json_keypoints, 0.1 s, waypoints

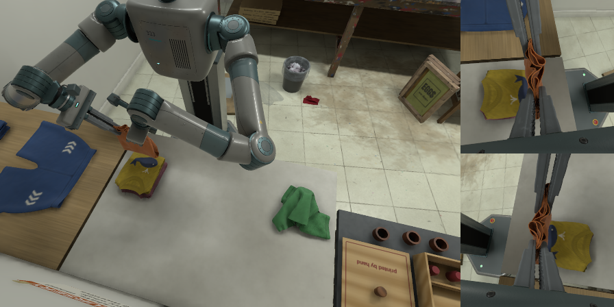R 468 -79 216, -17 47 -87, 98 0 -19, 7. L 468 4 209, -17 -47 -87, -98 0 20, 8. Base. Camera 851 440 875, -50 -15 -85, -26 97 -2
{"right": {"points": [488.6, -135.3, 320.0, 454.9, -79.0, 218.7, 481.2, -78.9, 213.5]}, "left": {"points": [488.5, 60.1, 313.4, 454.2, 4.1, 212.0, 481.3, 4.2, 206.6]}, "base": [0.0, 0.0, 0.000]}

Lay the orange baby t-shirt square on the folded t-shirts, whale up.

{"right": {"points": [519.5, -132.6, 288.5, 466.5, -76.3, 195.9, 488.9, -76.4, 186.3]}, "left": {"points": [519.4, 62.8, 281.7, 466.2, 6.7, 189.2, 488.7, 6.7, 179.4]}}
